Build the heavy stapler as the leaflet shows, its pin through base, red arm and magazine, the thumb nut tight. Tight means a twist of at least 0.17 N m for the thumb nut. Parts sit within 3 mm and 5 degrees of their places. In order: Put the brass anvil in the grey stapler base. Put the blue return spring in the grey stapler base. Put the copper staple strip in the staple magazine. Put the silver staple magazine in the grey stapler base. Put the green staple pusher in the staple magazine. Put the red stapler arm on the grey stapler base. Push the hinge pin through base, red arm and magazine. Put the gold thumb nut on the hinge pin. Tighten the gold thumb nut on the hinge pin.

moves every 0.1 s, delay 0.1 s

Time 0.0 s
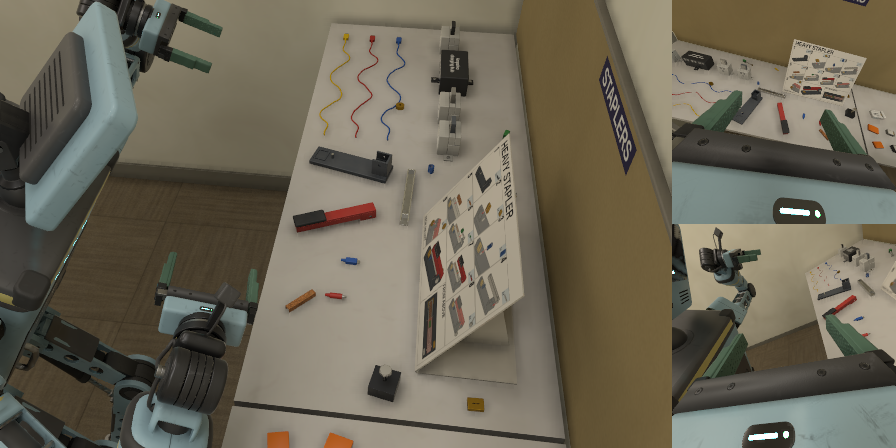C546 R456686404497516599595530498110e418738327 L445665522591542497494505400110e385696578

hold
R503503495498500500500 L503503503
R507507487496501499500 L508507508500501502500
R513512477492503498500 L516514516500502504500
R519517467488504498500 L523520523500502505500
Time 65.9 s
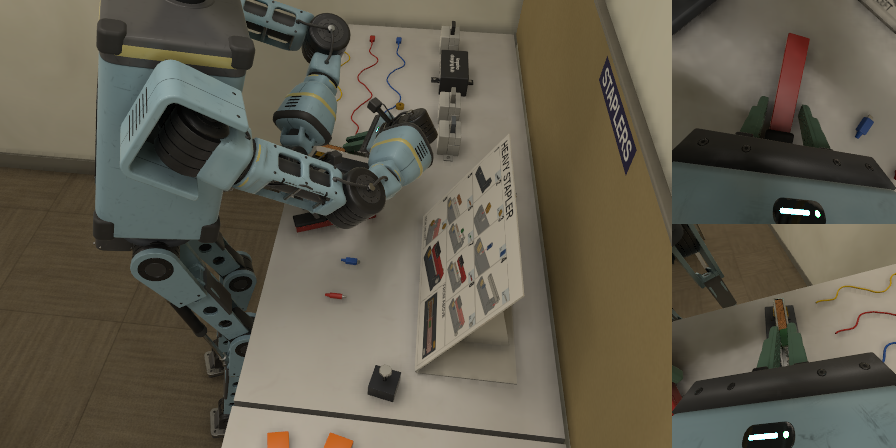C546 R509754559429556543536476590011e510713469 L503769511549587512524500403043e497690573

R500503500499500496500
R500504501499500496500
R499503501498501496500 L500499500
R499501499 L500495500
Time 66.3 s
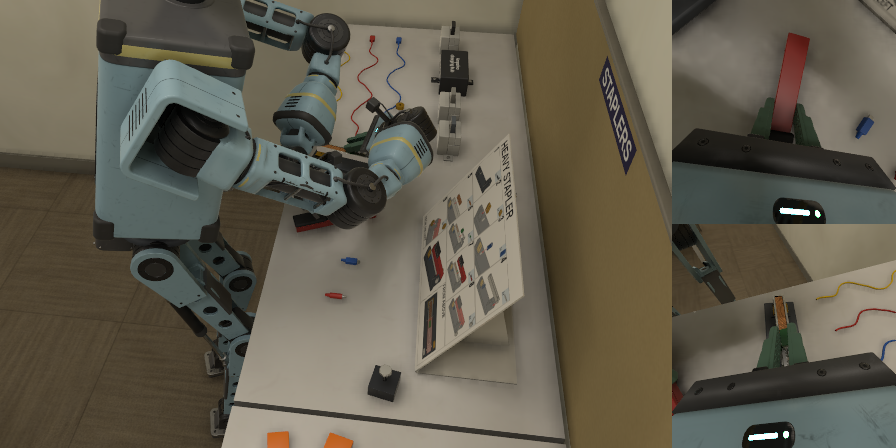C546 R509755559432559542534475591011e511712469 L503769511549587512524500403027e497690573

R499501497 L500490500
R499501498498500501500 L500488500
R499501500495499502500 L500489500
R500501502492500503500 L500493500
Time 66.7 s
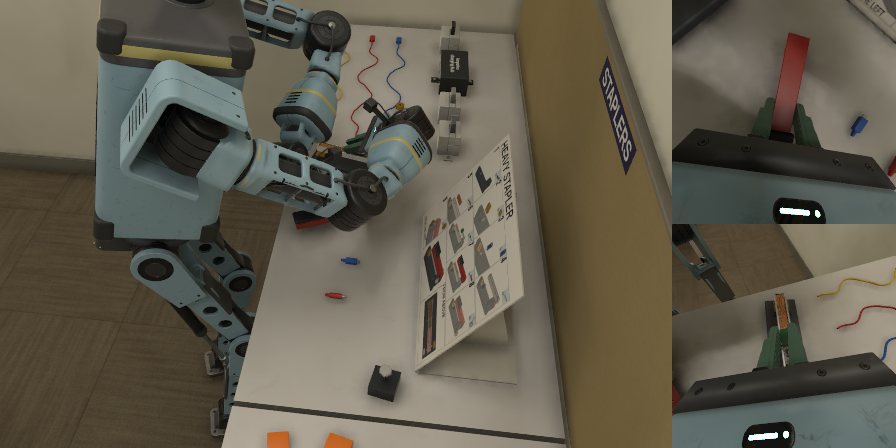C546 R509755558433562541535477591011e511712467 L503766511549587511524500403027e497688573

R500501503491500503500
R501500502491500503500
R500500501491500504500
R500500501493500503500
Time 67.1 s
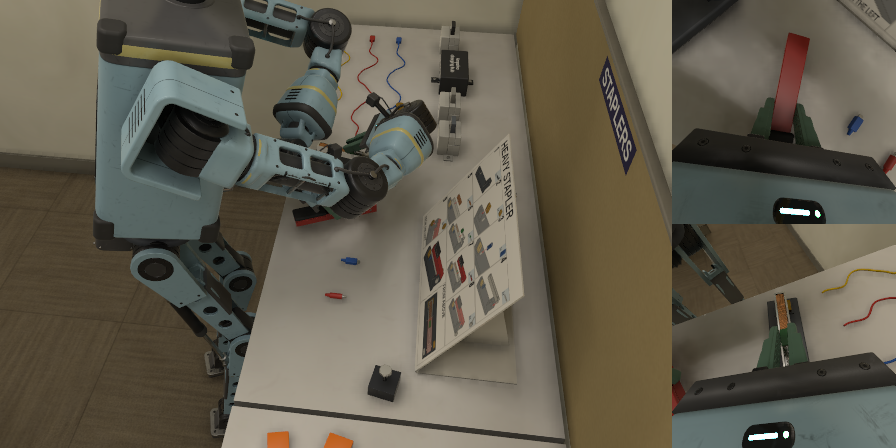C546 R509756559430563533535490593011e511709474 L503764511549587512524500403027e498687573

R500501502494500502500
R501502502
R501503501499501500500
R501503501500502500500
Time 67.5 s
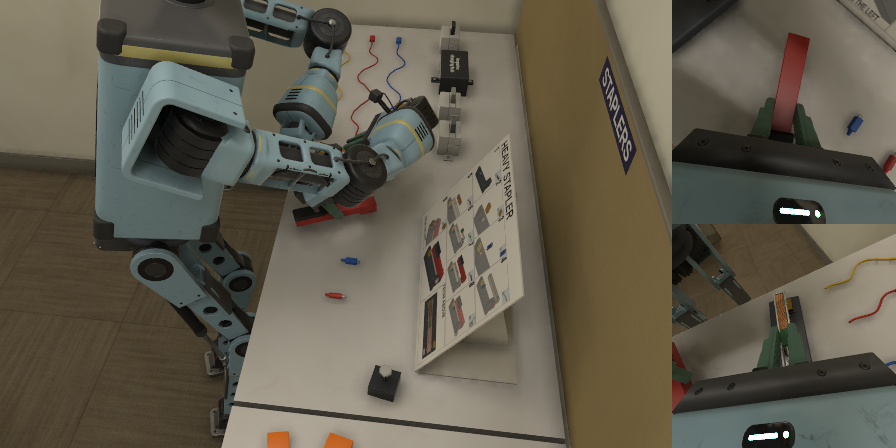C546 R509756560428563528536500593011e511707479 L503764511549587512524500403027e498687573

R500503501
hold
hold
hold
hold
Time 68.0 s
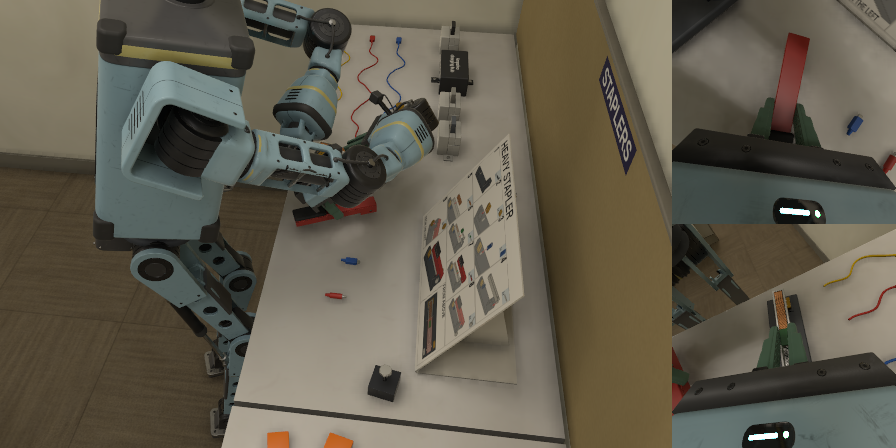C546 R509757560428563529537500593011e511708479 L503764511549587512524500403027e497687573

hold
R500500500500500500513
hold
hold
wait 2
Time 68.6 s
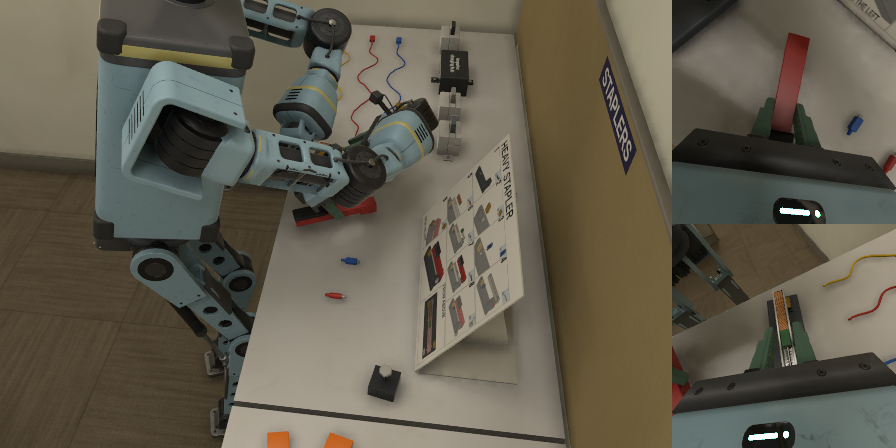C546 R509757560428563529537500593024e511708479 L503764511549587512524500403027e497687573

hold
R502496500
R505489498
R512483496499502498500
R522482494498505495500
R530482488497507492500 L500495500500501500500
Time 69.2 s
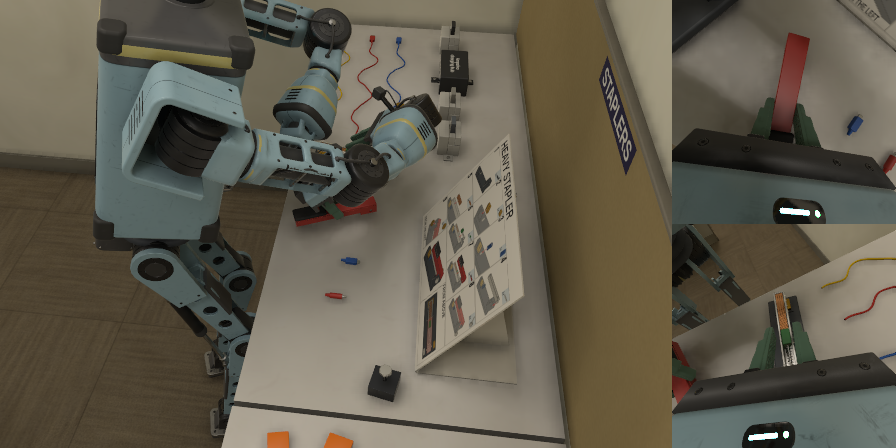C546 R512753559429564529538500592024e513706477 L503764511549587512524500403027e498687573

R535483478495510490500 L500487501500502500500
R536485468494511489500 L500476502499503500500e504482508
R533488459494510489500 L500468504499505501500e505475512
R528490454494510490500 L501463507499506501500e505473517
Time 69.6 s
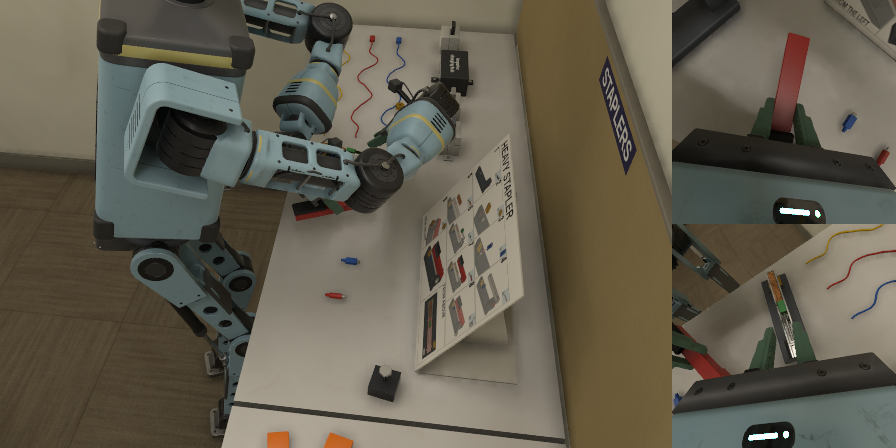C546 R526746550444575533551500586024e519700465 L503758512549587510521499402027e499683575

R522493451494509492500 L502463510499506501500e504474520
R519493449494509493500 L503463513499506501500e502473524
R516493448494508493500 L504465516499506501500e499473527
R514495447494507493508 L504467519499507501500
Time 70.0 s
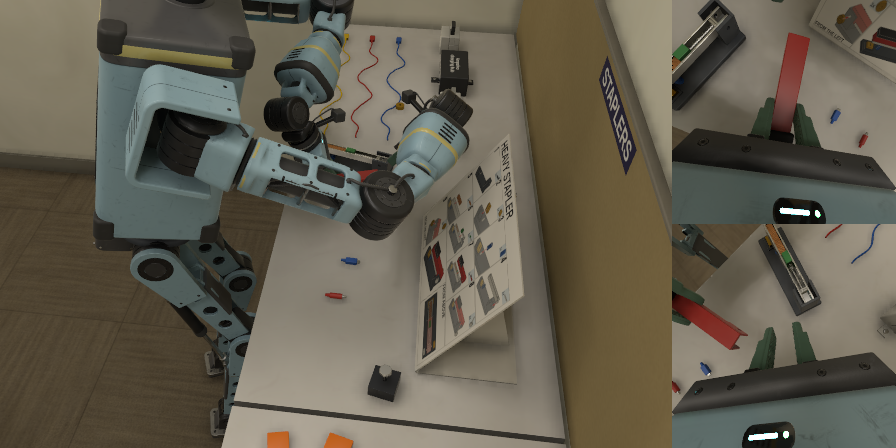C546 R537742529459585533563499578024e521695444 L504742516548588504512497401027e500671584

R512497447494507494500 L504469523499508501500
R511498446494507495505 L506472527499508501500
R509498446494507495500 L507477529499507501500
R507499446494507495500 L506482532499508501500e481483545
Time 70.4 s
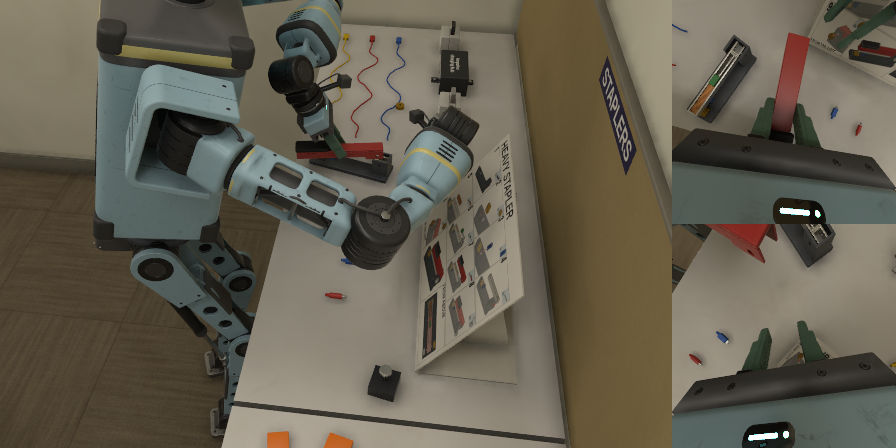C546 R543740505472591529571499571037e517691424 L506729526547588496501496400027e497661601

R506499445494507495500 L507487534499509501500e477486548
R505499445493507495500 L507493536499509502500e472492549
R503501446493506495500 L507502536499509502500e470499546
R502500445494506495500 L507510535499509501500e470504541
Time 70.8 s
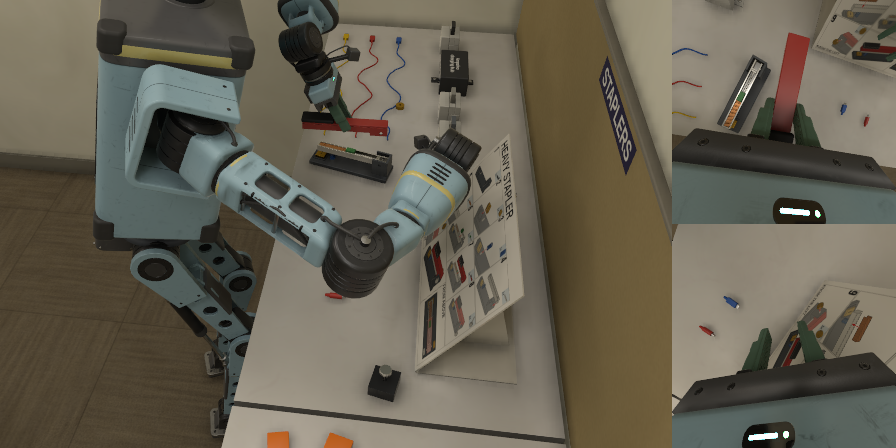C546 R545740481482596523578500562037e509686407 L509723540544589489488494401027e487656622

R500503445493507496500 L506520531499509502500e473511534
R499502444493507496500 L505526526499509502500e477514526
R498502444493507496500 L504531521499508501500e482516518
R496504445492508496500 L503535514500507501500e489518511
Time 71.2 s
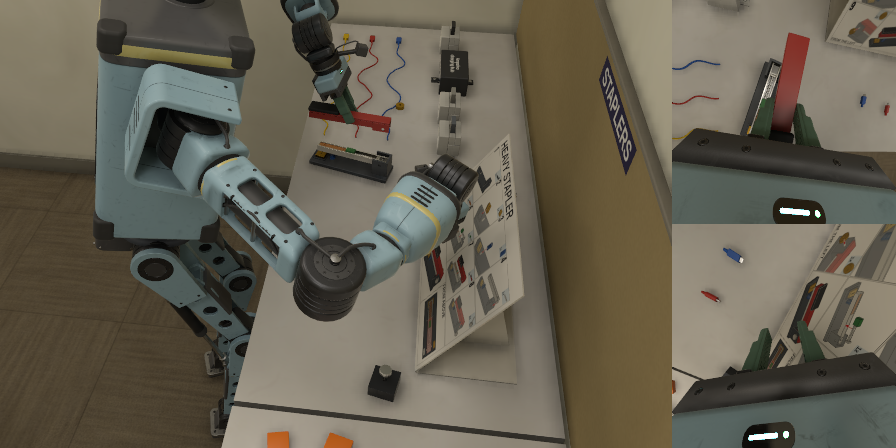C546 R545740457491598515584500554037e498681392 L512731554539590481474491404027e476659637

R494505445492508496500 L502536509500507501500e494519505
R491506445492508496500 L501533506499505501500e497517503
R488508446491508496500 L500525503499503501500
R484509447490509496500 L499514501500502501500
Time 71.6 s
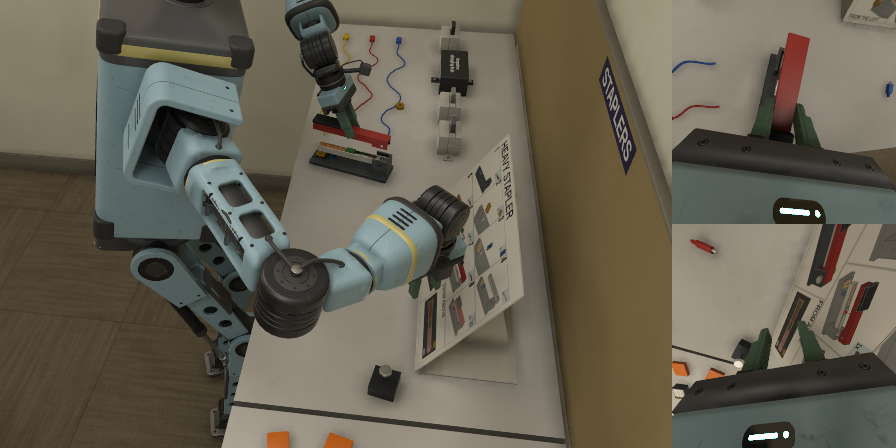C546 R542742432498600504590500544037e484675382 L513746559536590476465490407027e472667640

R480510449489510496500 L499505500
R475513454488511496500
R471515464487511496500
R472514475489510497500
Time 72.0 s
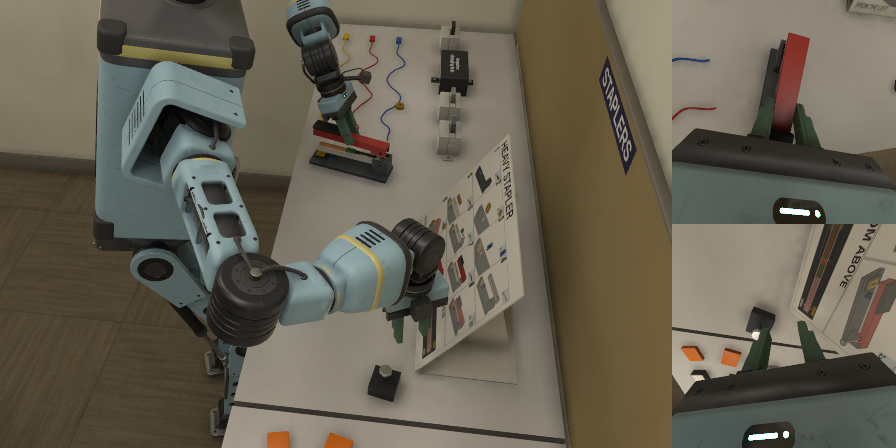C546 R533747410504599487595500530037e471669375 L513750559535590475463489408027e472670640

R479511486492507498500
R487507493495504499500
hold
hold
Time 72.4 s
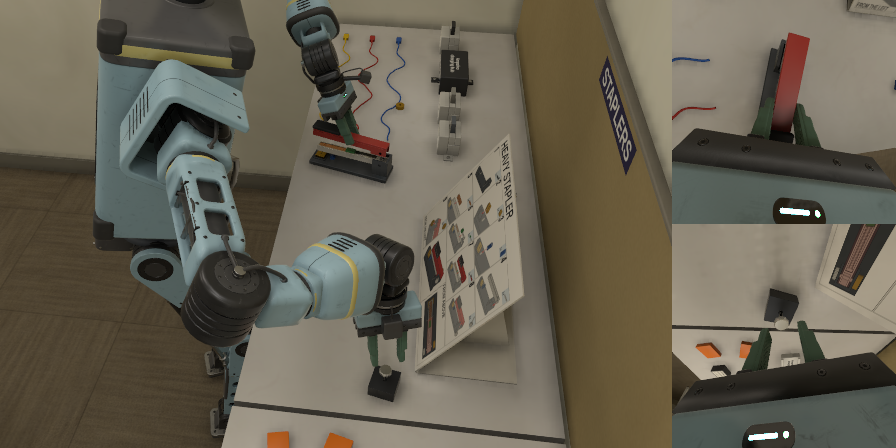C546 R524751403505597474598500519037e466666374 L513750559535590476463489408027e472670640

R500500500
hold
hold
R500506499 L500502500500501500500
R500512498500500501500 L500505500500502501500
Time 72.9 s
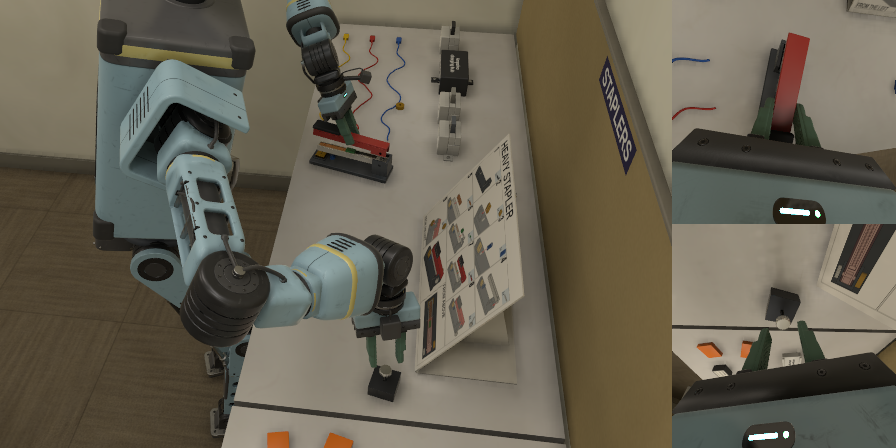C546 R524752403505596474598500519037e466666374 L513750559535590475463489408027e472670640

R500515497 L500506500
R500513497 L500506500
R499507498 L500504501
R499502499500500500462 L500502502
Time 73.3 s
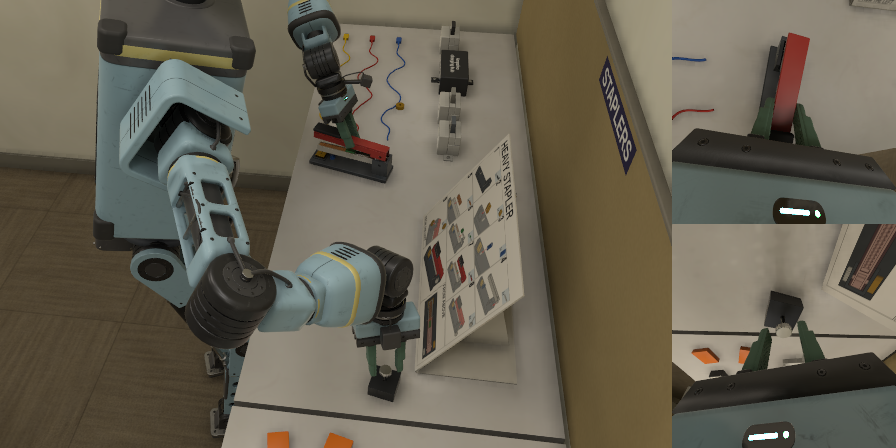C546 R524757401504597474598501519037e467668374 L513753559534591475462489408027e473671640

R500500500 L500502502
L500504501
L500503499
L500501499
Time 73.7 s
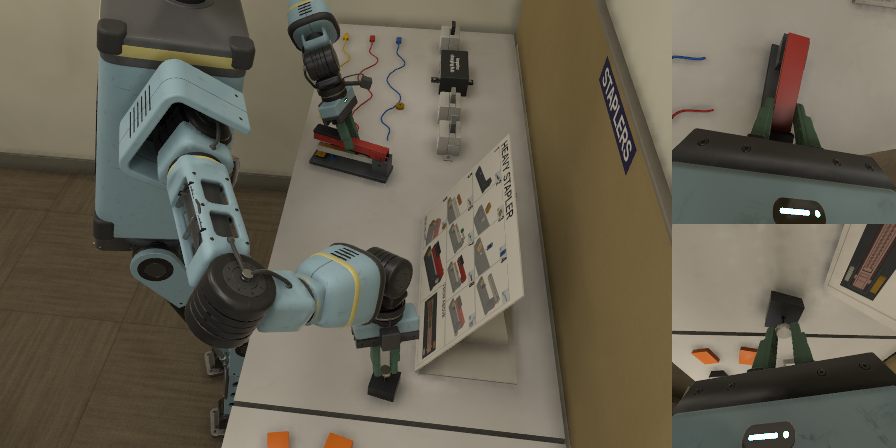C546 R523758401504597474598501519020e467668374 L513754559534591475462489408027e472672640

R500495500 L500501499503500499500
R500488500 L499501499506500498500
R500483500 L499501499506500497500
R500481500 L500502499506500497500
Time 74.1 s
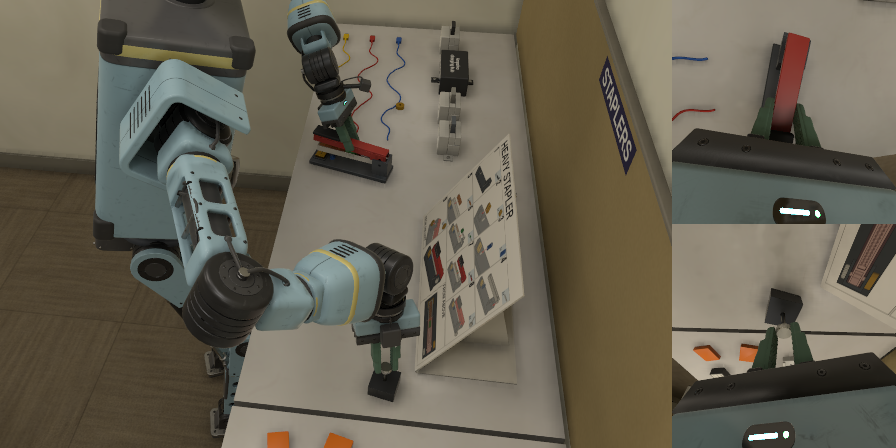C546 R524754401504597474598501519020e467667374 L513755559536591480461495408027e474673638

R500483500 L500505499
R500487500 L500507500
R500494500 L500506501500500499500
R500498500 L500503501499500497500e498502501
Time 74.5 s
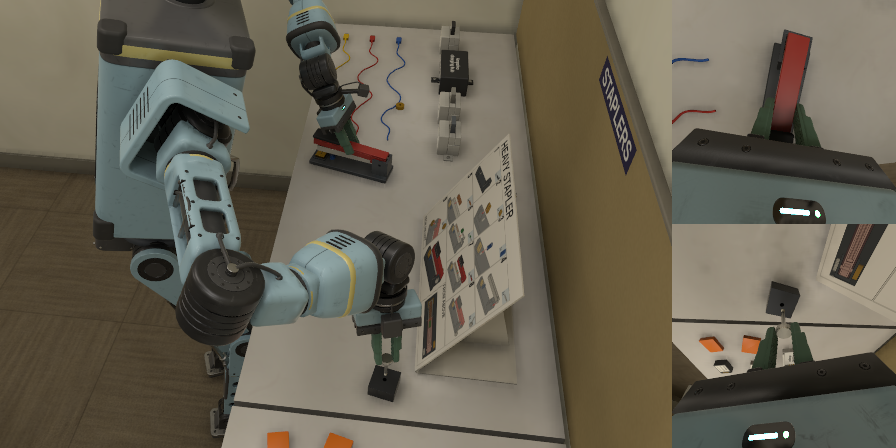C546 R524748401504597474598501519020e464665373 L513757559538591484461500408027e476675636

L499502500498500497500
L500502500499500497500
L501502499
L503500498
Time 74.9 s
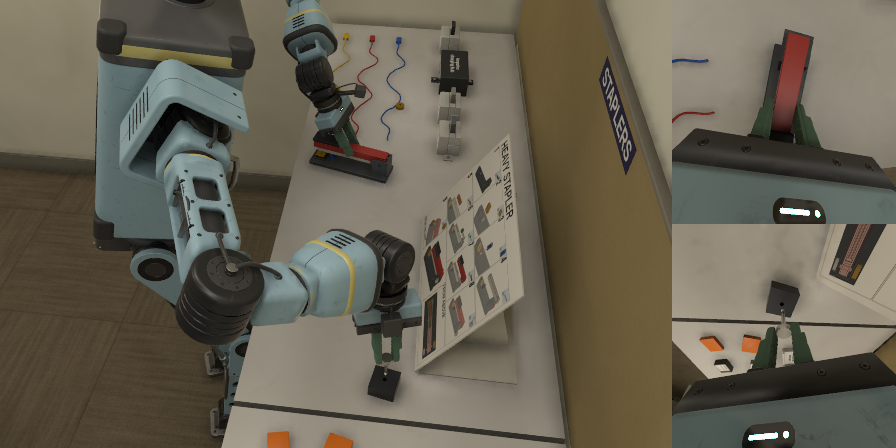C546 R524748401504597474598501519020e464665373 L513759559542589482461500408027e475676637

hold
hold
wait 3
R500497502502498500500 L502500500499500500513
R500494506506496501500
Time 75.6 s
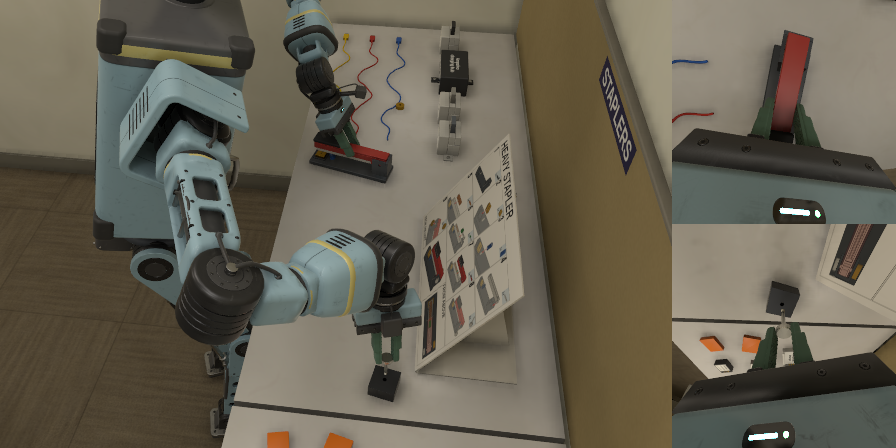C546 R524748401504597474598501519020e464665373 L513759559542589483462500408027e475676636

R500490512510494502500
R500487518513492503500 L499499500
R498487527515491505500 L498492501
R497489536516492506500 L497485502
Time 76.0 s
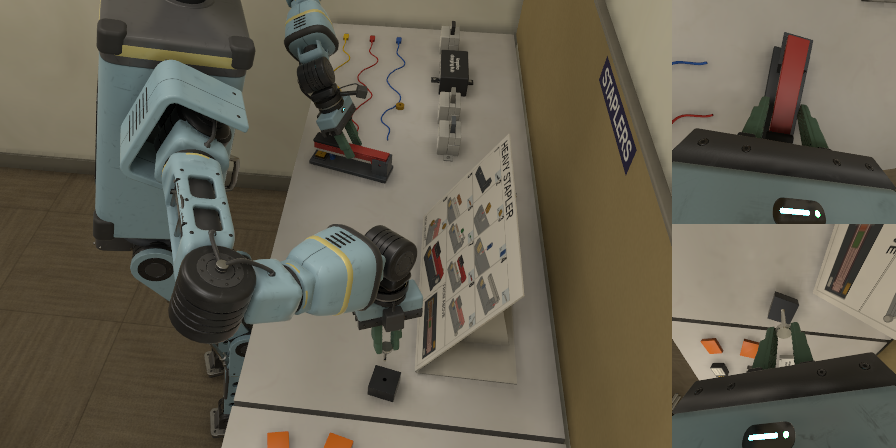C546 R524744406503599488596500528020e462662373 L513758559541589482461499408040e475676637

R497492546517494506500 L497481504500496499500
R497494553517495506500 L500481507500490498500
R497497556516496506500 L505483512500486497500e497494503
R496499557515498506500 L509486517500484497500
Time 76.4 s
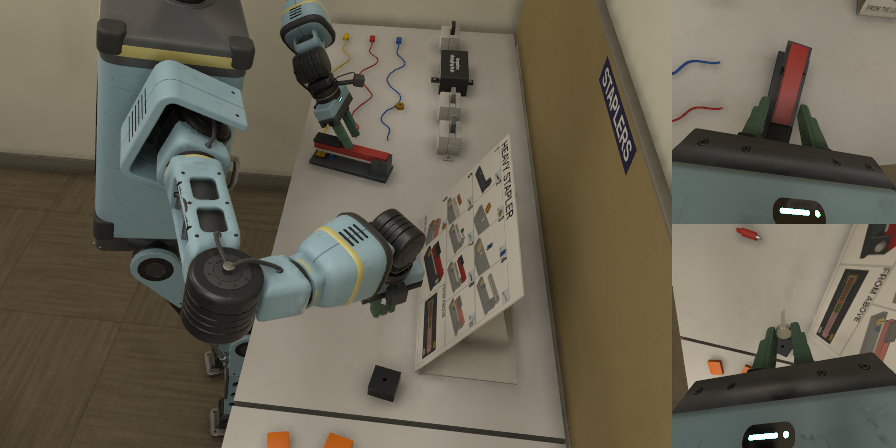C546 R522740426494599512593501537020e466665374 L513751560544588485468500405040e473674639

R497501558514500506500 L513490523500482497500
R497502558514502506500e525515511 L516494528499482497500
R497503556513503505500 L520496532500483497500
R498504556513503504500 L522498536500482496500
